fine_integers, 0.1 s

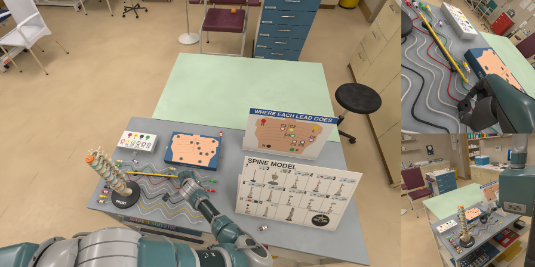R 395 -282 25, 0 0 -100, 99 13 0, 12, tips 15 27 124, 16 65 125, 7 44 68, -9 40 60, -21 40 55. Base. Camera 20 -324 969, 57 -8 -82, -20 -98 -5
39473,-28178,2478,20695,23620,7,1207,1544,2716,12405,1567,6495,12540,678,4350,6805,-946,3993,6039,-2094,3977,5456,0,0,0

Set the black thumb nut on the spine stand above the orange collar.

39549,-28016,5301,20373,23917,16,0,1733,4702,11811,1862,4386,11832,677,4350,6551,-949,4047,5783,-2072,3977,5372,4,-1,0
